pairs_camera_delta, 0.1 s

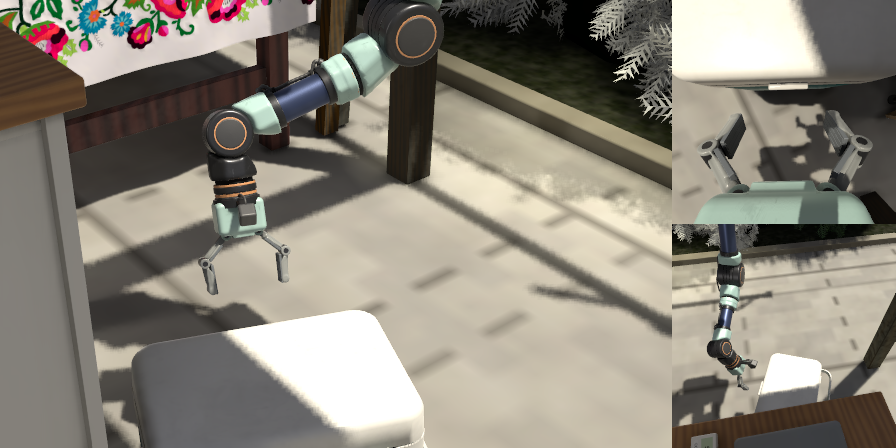R -130 95 1595, 12 98 13, -95 15 -25, 96. Base. Camera 1277, 1 -85 -52

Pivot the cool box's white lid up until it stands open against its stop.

position x=-5 y=+17 z=+6 rotation rx=+0.1 ry=+0.4 rz=+0.8
